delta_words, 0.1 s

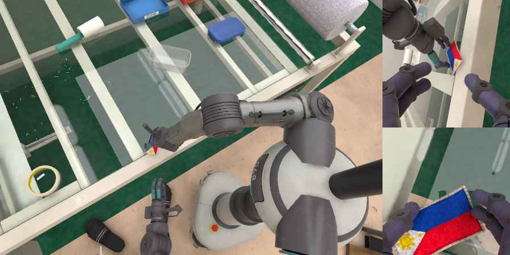R -75 800 284, -37 88 32, 55 -7 83, 42, tips 0 -28 96, 8 25 97, -8 25 97. L -32 730 115, 1 29 96, 31 91 -28, 26, tips 0 21 97, 8 -17 97, -8 -17 97. Camera 813, 8 92 38, 100 -8 0

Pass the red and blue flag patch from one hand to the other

R right 8 down 3 near 20 ccw 5t500498500i500500500m500496500 L right 1 down 43 away 15 ccw 2 tipleft 10 close 6t500497500i500501500m500501500
